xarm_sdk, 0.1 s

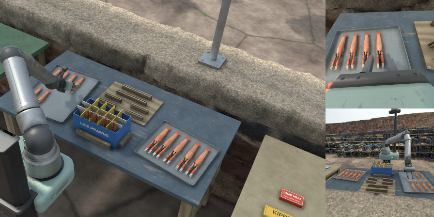R 631 326 57, 76 9 -64, 12 -99 0, 36. Base. Camera -639 -761 1401, 69 27 -67, 45 -88 11
arm.set_servo_cartesian([630.6, 326.2, 56.6, 179.7, -49.9, 7.4])
arm.set_gripper_position(275)
base.move(0.0, 0.0, 0.0)

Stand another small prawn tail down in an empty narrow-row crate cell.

arm.set_servo_cartesian([630.6, 326.2, 35.6, 179.7, -49.9, 7.4])
base.move(0.0, 0.1, 0.0)
